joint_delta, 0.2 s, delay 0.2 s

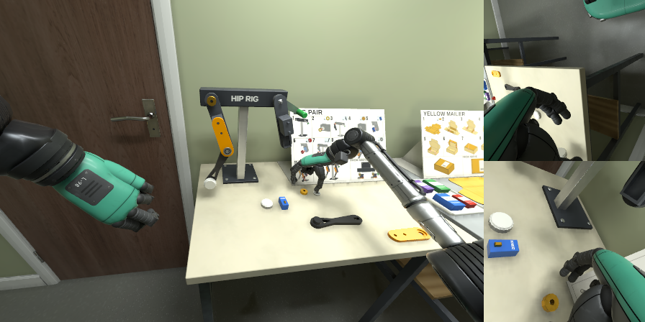R joints 72 40 -27 63 72 -81 -40, 675 -333 43, 0 -1 -100, 73 69 0, 64, tips 15 8 124, 24 87 125, 6 87 125, -10 40 66, -21 39 59. L joints 133 65 -101 124 107 -63 -84, 494 142 161, 71 -1 -70, 47 75 47, 52, tips 15 -13 125, 24 -80 126, 6 -81 125, -10 -40 66, -21 -39 59. Torso joints 144. Base. Camera 212 -15 406, 86 -16 -48, -16 -99 4

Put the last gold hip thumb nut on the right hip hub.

R483502503502500517490480t500510500i500488500m500489500r500500499l500500500 Lt500500500i500500500r500500500l500500500 B500500500
